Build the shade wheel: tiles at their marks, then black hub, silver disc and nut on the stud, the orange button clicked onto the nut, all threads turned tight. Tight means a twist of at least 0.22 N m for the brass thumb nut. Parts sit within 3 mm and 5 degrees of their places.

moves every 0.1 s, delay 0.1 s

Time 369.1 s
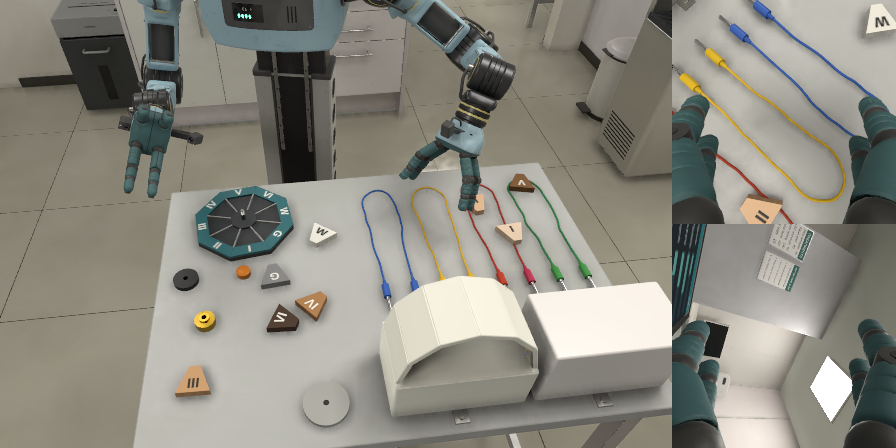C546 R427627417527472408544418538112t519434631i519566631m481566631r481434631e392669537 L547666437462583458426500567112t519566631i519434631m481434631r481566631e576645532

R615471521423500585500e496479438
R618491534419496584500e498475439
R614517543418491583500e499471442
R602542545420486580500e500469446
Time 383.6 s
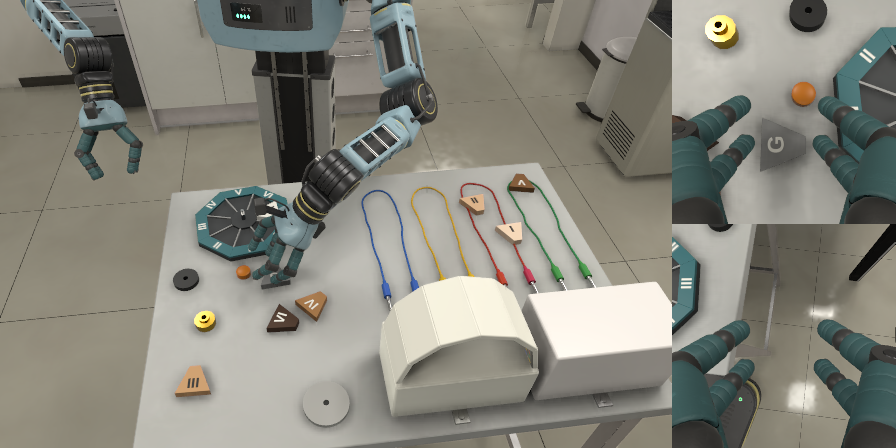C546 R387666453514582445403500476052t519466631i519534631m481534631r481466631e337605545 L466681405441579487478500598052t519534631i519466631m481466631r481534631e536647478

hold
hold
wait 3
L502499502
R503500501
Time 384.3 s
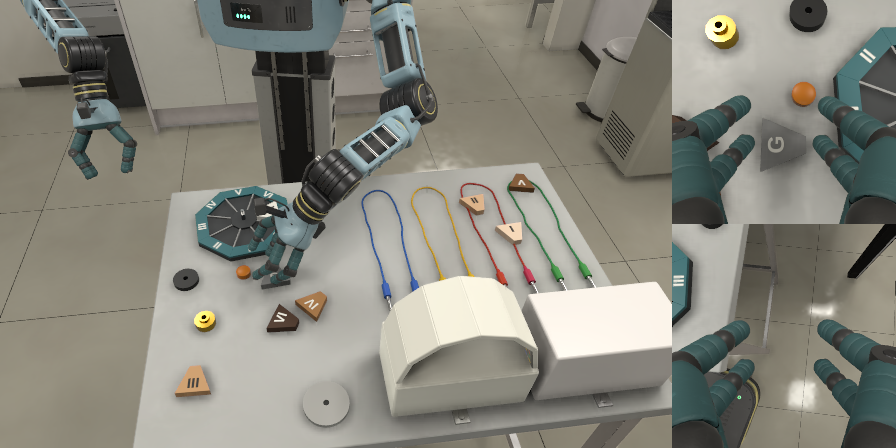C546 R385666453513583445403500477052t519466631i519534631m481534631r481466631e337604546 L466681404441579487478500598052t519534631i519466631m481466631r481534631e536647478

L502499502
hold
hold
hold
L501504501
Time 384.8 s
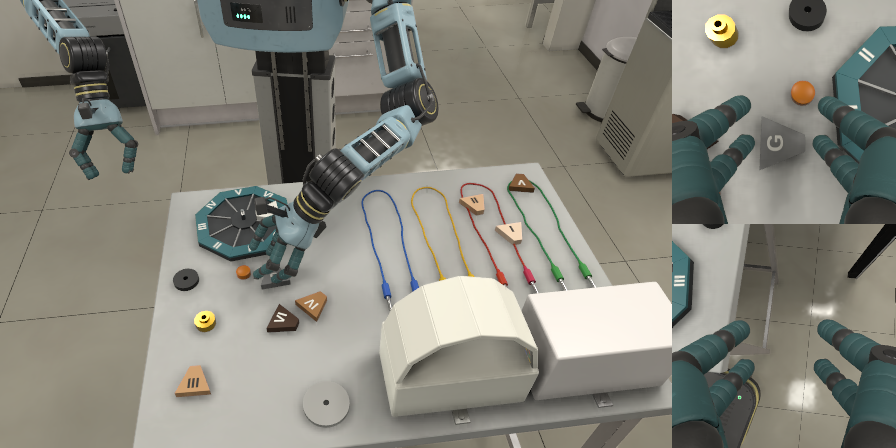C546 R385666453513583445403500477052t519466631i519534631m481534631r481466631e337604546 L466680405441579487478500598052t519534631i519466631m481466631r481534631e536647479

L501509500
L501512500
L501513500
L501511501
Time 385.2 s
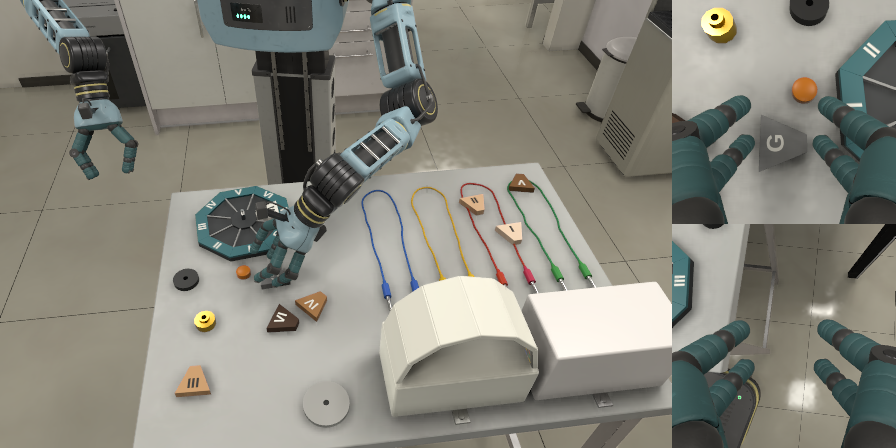C546 R385666453513583445403500477052t519466631i519534631m481534631r481466631e337604546 L466683405441579487478500598052t519534631i519466631m481466631r481534631e536647479

L501508501
L501505501
hold
hold
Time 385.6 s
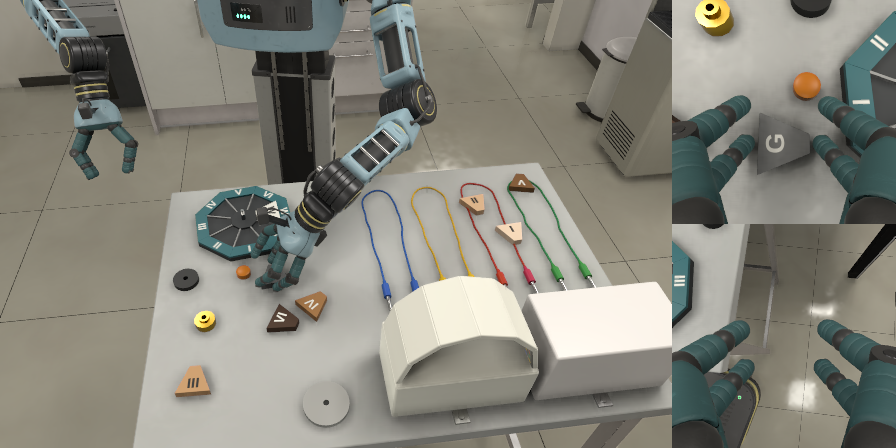C546 R385666453513583445403500477052t519466631i519534631m481534631r481466631e337604546 L467686405441579487478500598052t519534631i519466631m481466631r481534631e535648479

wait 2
Lt500498499i500504499m500504499r500496499
Lt500489498i500517497m500517497r500483497
Lt500497500i500505500m500505500r500495500
Lt500489498i500516496m500517496r500483496
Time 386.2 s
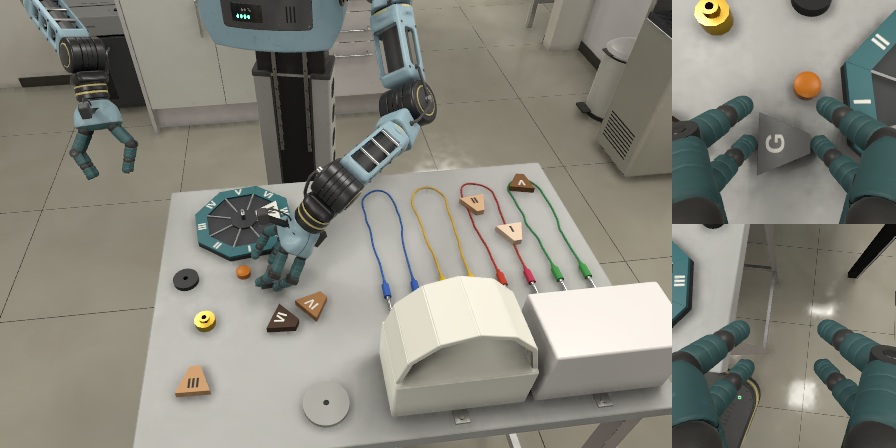C546 R385666453513583445403500477052t519466631i519534631m481534631r481466631e337604546 L467686405441579487478500598043t519531630i519471631m481470631r481529631e535648479

L500497501t500502501i500495501m500500501r500500501
L500493501t500502501
L500488501e498499499
L501483501m500501500r500499500e499498498
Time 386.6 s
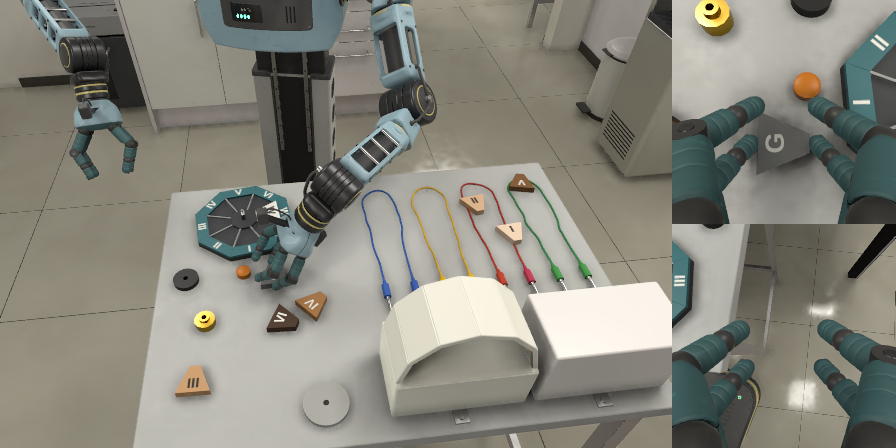C546 R385666453513583445403500477052t519466631i519534631m481534631r481466631e337604546 L466686405441579487478500598036t519527631i519475630m481470632r481530632e535648479

L501484501m500502499r500498499
L501488501
Lm500502499r500498499
hold
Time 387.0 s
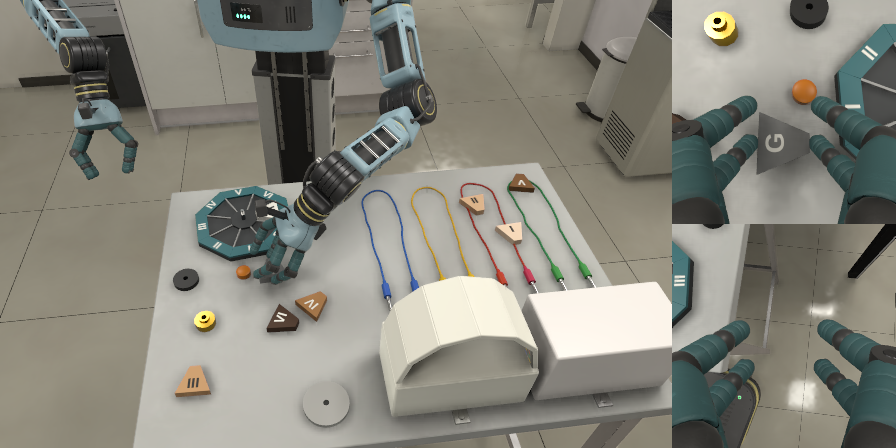C546 R385666453513583445403500477052t519466631i519534631m481534631r481466631e337604546 L466681405441579487478500598041t519529631i519471631m481470631r481530631e535647479

L501499501m500503499r500497499
hold
Lm500503500
L501498502r500497500
L501494503
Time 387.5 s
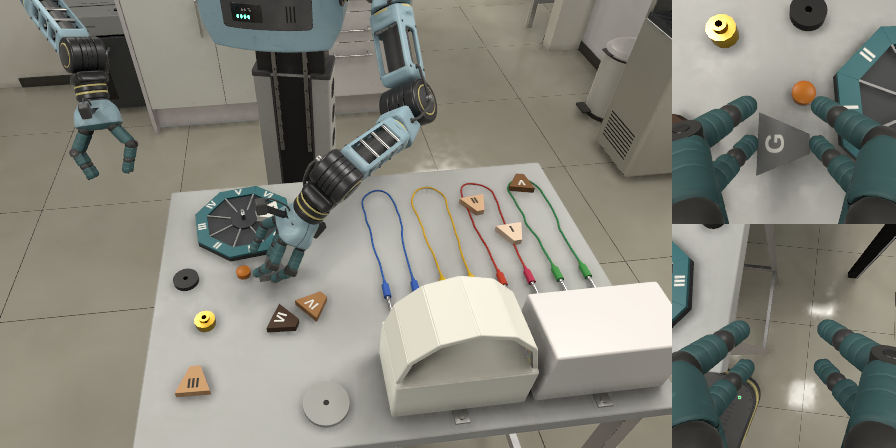C546 R385666453513583445403500477052t519466631i519534631m481534631r481466631e337604546 L466681405441579487478500598041t519529631i519471631m481470631r481530631e535647479

L500492507500495500500
L498492515500488500500
L495495522500482500500m500504500
L494497528500479500500
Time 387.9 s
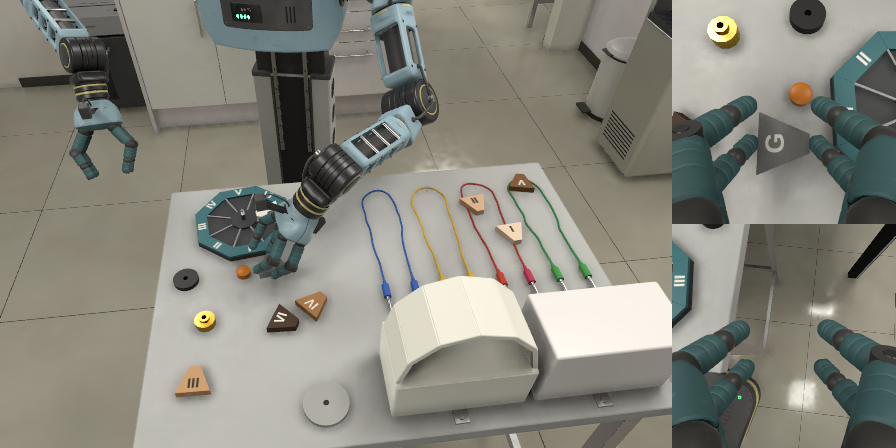C546 R385666453514583445403500477052t519466631i519534631m481534631r481466631e337604546 L466679406442580484474500596041t519529631i519471631m481470631r481530631e537648480

L493498530500477500500m500504499r500496500e508520526
L493499531500476501500
L493499530500476501500
L493499530500476501500
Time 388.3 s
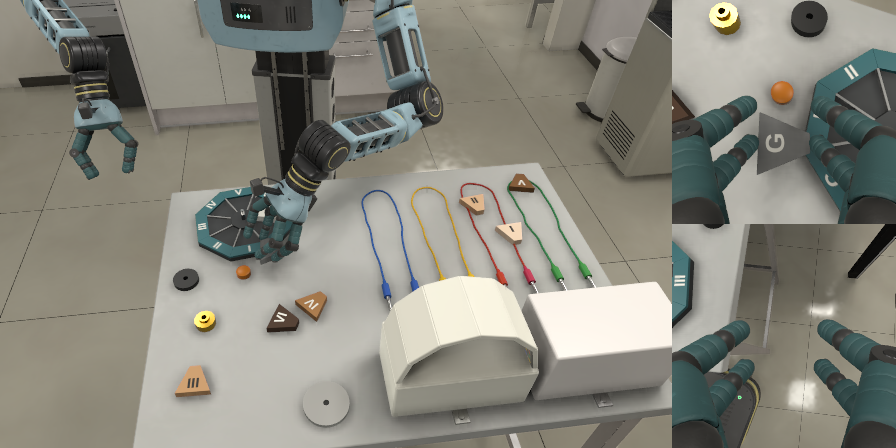C546 R385666453513583445403500477052t519466631i519534631m481534631r481466631e337604546 L464678415448580470451500587041t519529631i519471631m481471631r481530631e540654488

L493499530500476500500
L493499531500476500500
L494499530500476500500r500495499e495510515
L494499528500477501500m500504499e498505508
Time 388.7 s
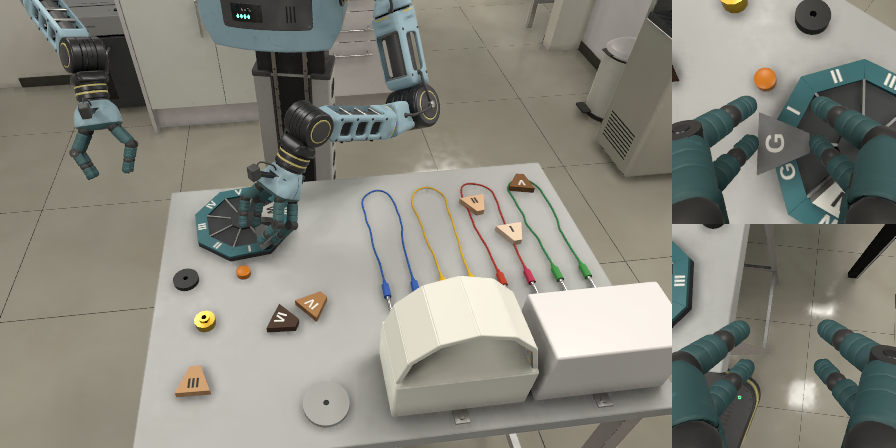C546 R385666453513583445403500477052t519466631i519534631m481534631r481466631e337604546 L462678424457580457430500571041t519529631i519471631m481471631r481530632e540659495

L495500524500481501500e503499500
L496503517500486501500e508493492
L498505511500491500500r500495499e509491490
Lm500505500e507493492
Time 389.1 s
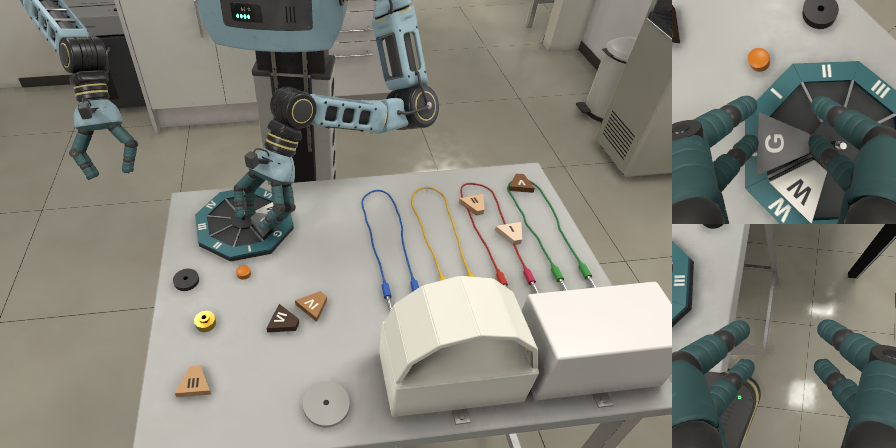C546 R385666453514583445403500477052t519466631i519534631m481534631r481466631e337604546 L460678431467579449416500554041t519529631i519471631m481470631r481529631e540660497

hold
hold
hold
hold
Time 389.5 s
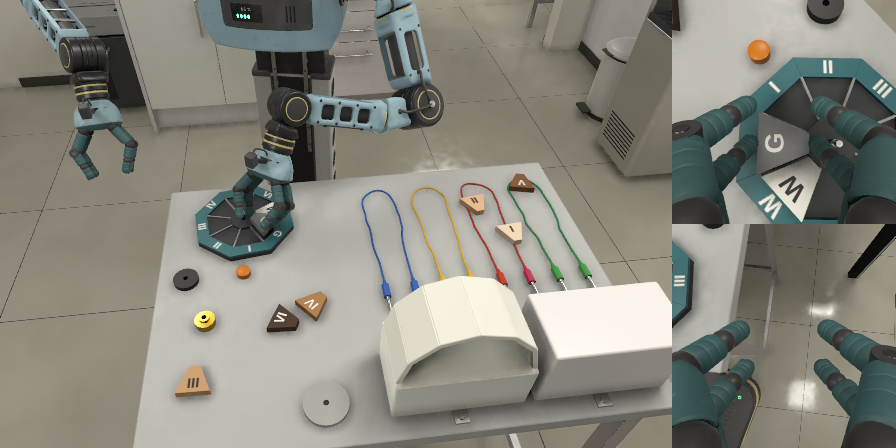C546 R385666453513583445403500477052t519466631i519534631m481534631r481466631e337604546 L460680432470579447413500550041t519529631i519471631m481470631r481529631e542658495

L501503501m500506499
L501506501e503498499
L501508501e504498498
L501508501e505497497
L501507500r500495498
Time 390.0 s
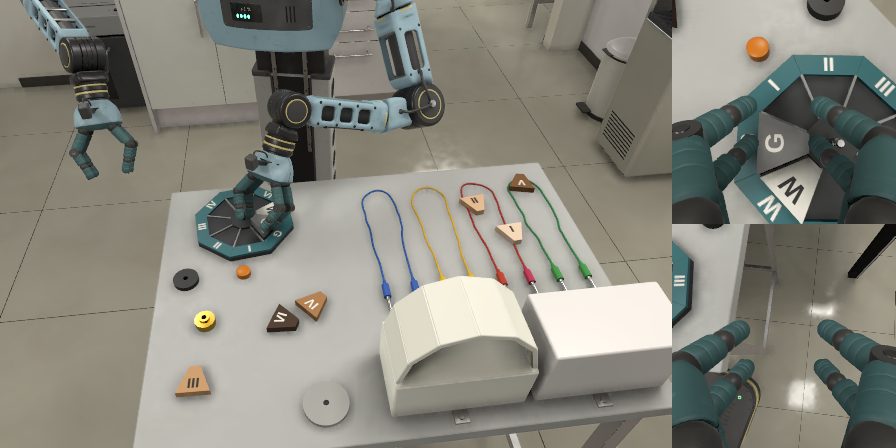C546 R385666453513583445403500477052t519466631i519534631m481534631r481466631e337604546 L460681433470579448414500550041t519529631i519471631m481470631r481529631e543658495

L501505501
hold
Lr500495499
Lm500506498
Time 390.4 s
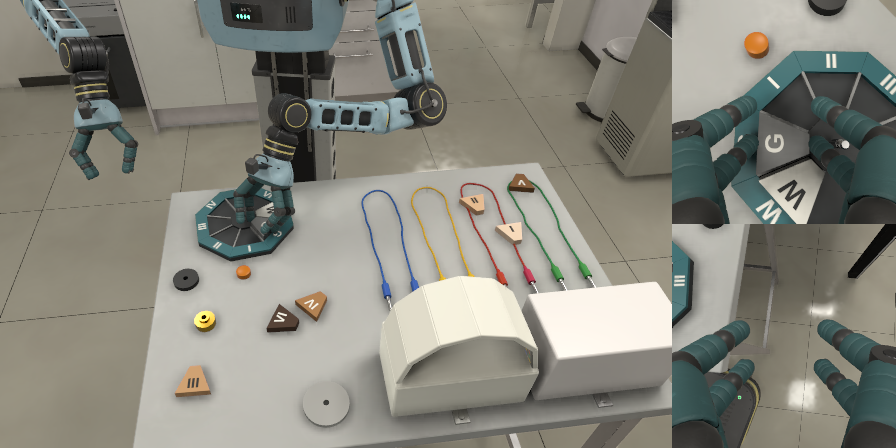C546 R385666453513583445403500477052t519466631i519534631m481534631r481466631e337604546 L460683432470579447414500550041t519529631i519471631m481471631r481529630e544657494

hold
hold
Lm500506499r500495500
hold
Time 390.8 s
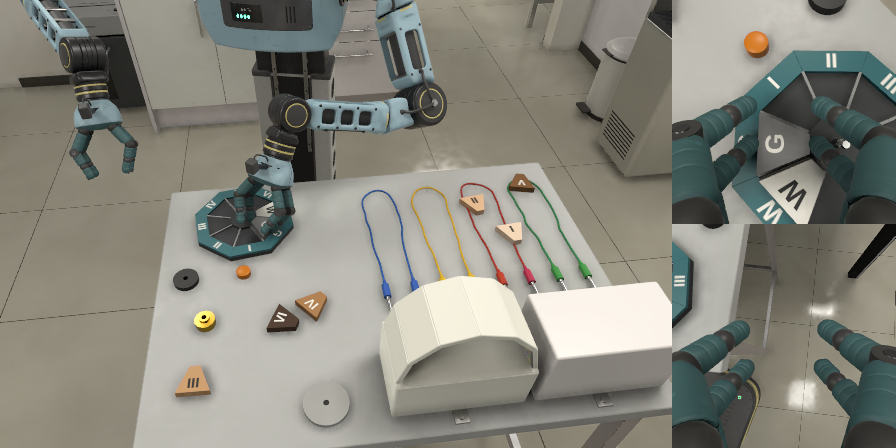C546 R385666453513583445403500477052t519466631i519534631m481534631r481466631e337604546 L460683433470580448414500550041t519529631i519471631m481471631r481529630e544658494

Lt500506500i500495500m500501500r500500501
Lm500499500r500501500
Lt500504500m500499500r500502500
Lm500498500r500502500
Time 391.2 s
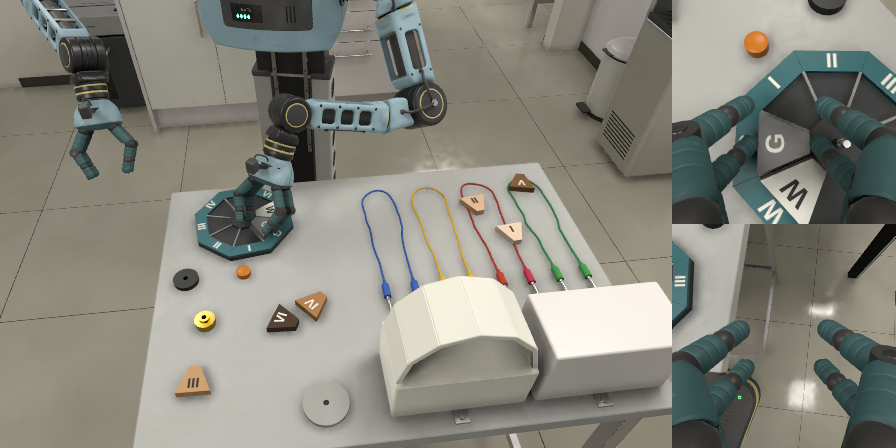C546 R385666453513583445403500477052t519466631i519534631m481534631r481466631e337604546 L460683433469580448414500550049t519533631i519468631m481470631r481530631e544657494

Lm500498500r500502500
Li500499500m500497500r500503500
Lr500503500
L501498500r500503500
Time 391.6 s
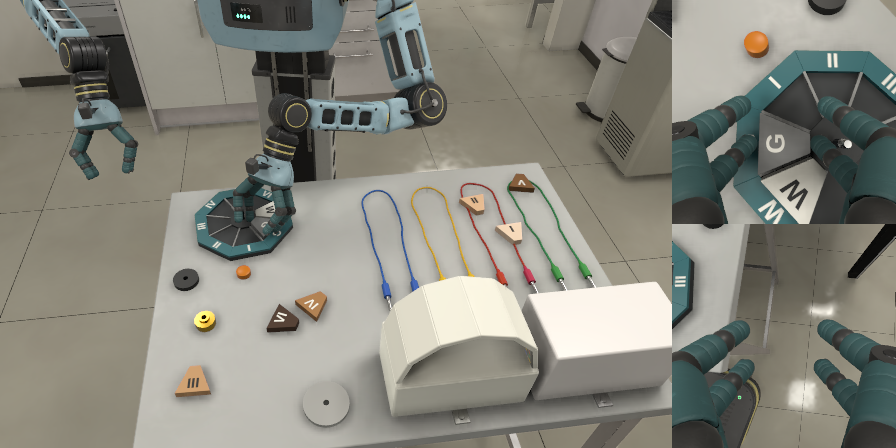C546 R385666453513583445403500477052t519466631i519534631m481534631r481466631e337604546 L460683433469580448414500550051t519534631i519467631m481468631r481532631e544658494

L501494500r500503500
L501489499r500502500
L504488489500499500500r500501500
L510491469499497500500r500499500
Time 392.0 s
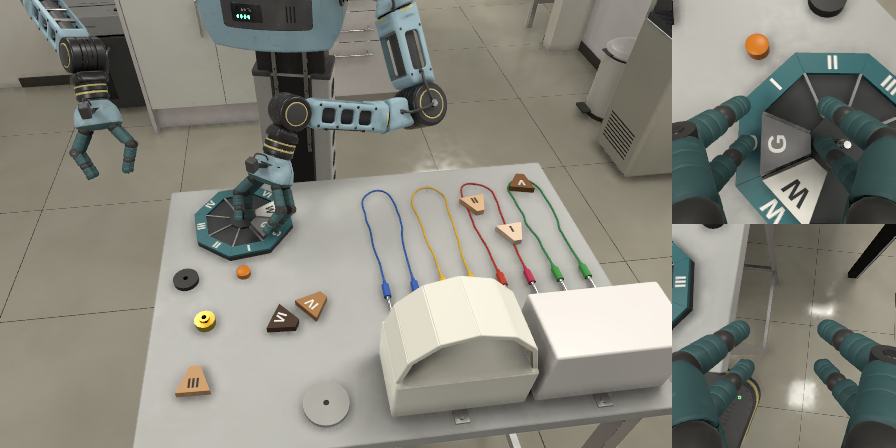C546 R385666453513583445403500477052t519466631i519534631m481534631r481466631e337604546 L460682432469580448414500550052t519534631i519466631m481467631r481535631e543657494

L515495450499495500500
L518497438499493501500
L519498433499493501500
L520498432498493501500
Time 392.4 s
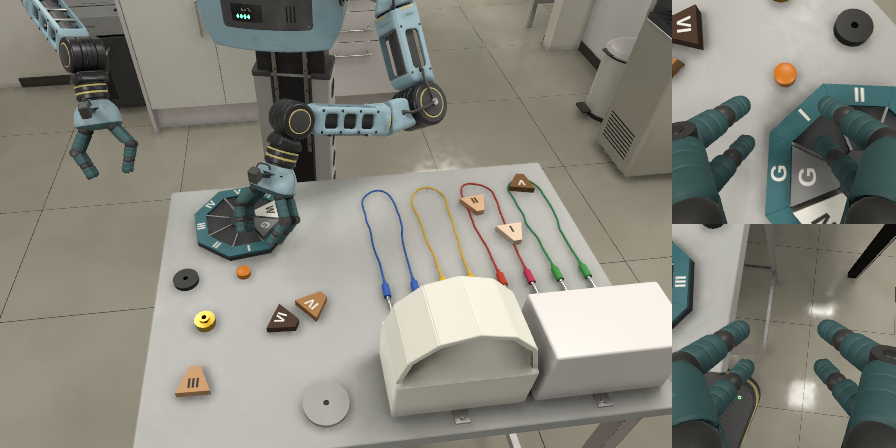C546 R385666453513583445403500477052t519466631i519534631m481534631r481466631e337604546 L463680420472579446412500547052t519534631i519466631m481467631r481534631e542654489

L520498432498493501500e483485477
L521499432498493501500
L520499433498493501500e482476472
L519499436498493500500e481472472
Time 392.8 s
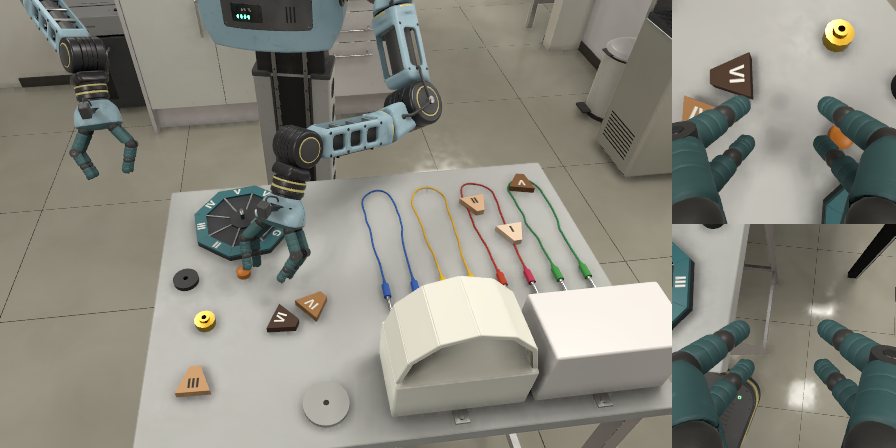C546 R385666453513583445403500477052t519466631i519534631m481534631r481466631e337604546 L469680398475579443408500540052t519534631i519466631m481467631r481534631e537649481

L516499447498494500500
L512501464
L507502480
L504501492
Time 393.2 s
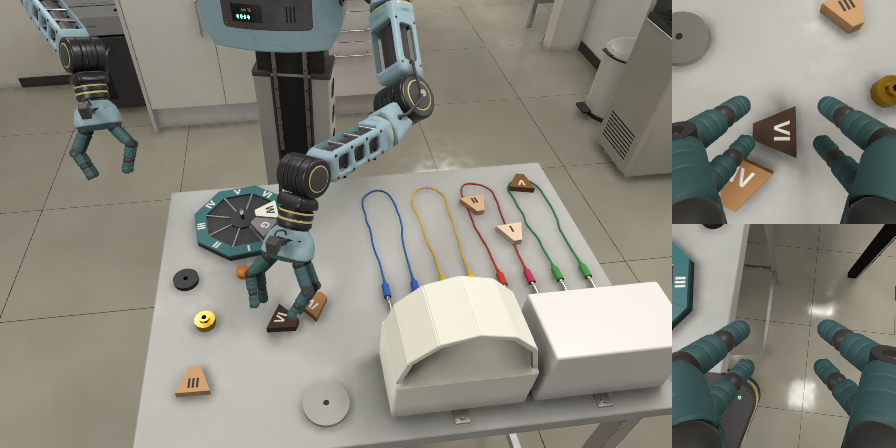C546 R385666453513583445403500477052t519466631i519534631m481534631r481466631e337604546 L474680379479578441406500534052t519534631i519466631m481467631r481534631e532642473

hold
hold
hold
L501504500
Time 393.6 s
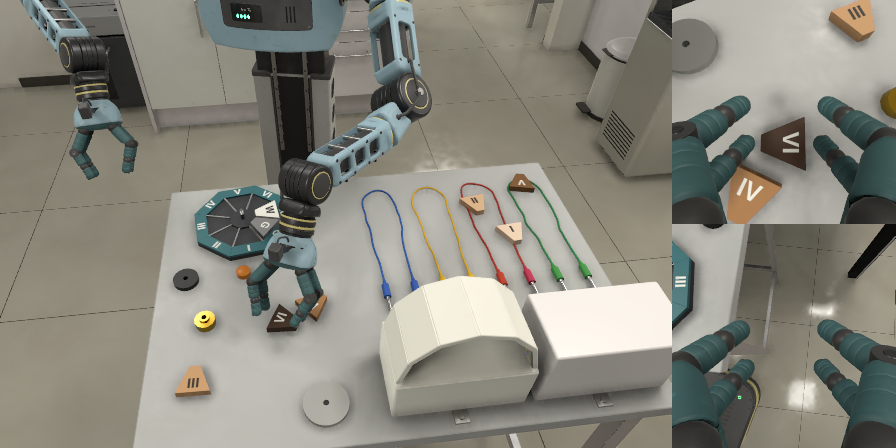C546 R385666453513583445403500477052t519466631i519534631m481534631r481466631e337604546 L475680377479578440406500533052t519534631i519466631m481467631r481534631e531641473

L502509500
L501513501
L502513501
L501511501
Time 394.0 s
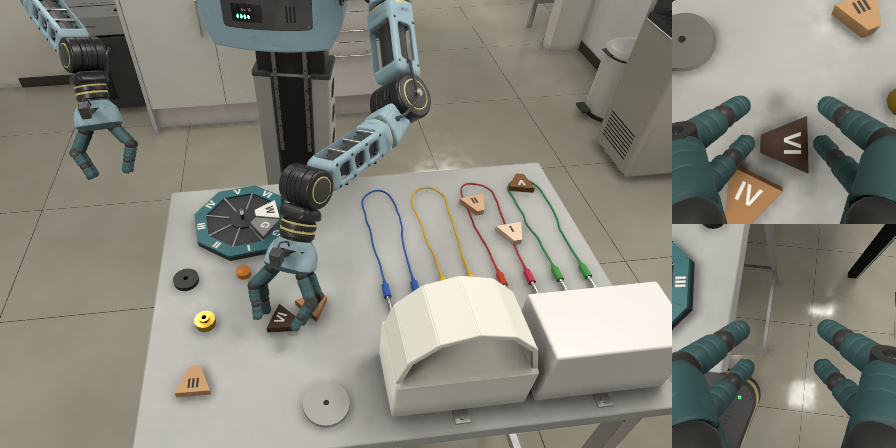C546 R385666453513583445403500477052t519466631i519534631m481534631r481466631e337604546 L475683377479578440406500533052t519534631i519466631m481467631r481534631e530641473

L501508501
L501505501
hold
hold
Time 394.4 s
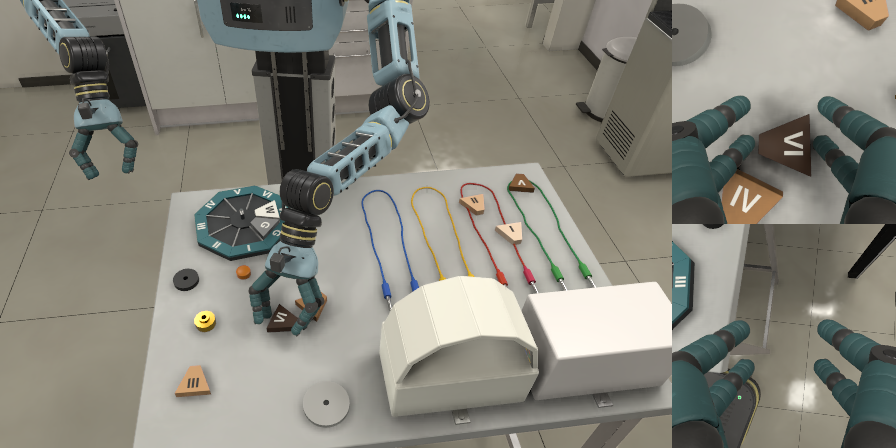C546 R385666453513583445403500477052t519466631i519534631m481534631r481466631e337604546 L475686377479578440406500533052t519534631i519466631m481467631r481534631e530642473

hold
Lt500495500i500505500m500504500r500495500
Lt500494499i500509499m500509499r500490499
Lt500496500i500504500m500504500r500496500
Lt500492499i500512498m500512498r500488498
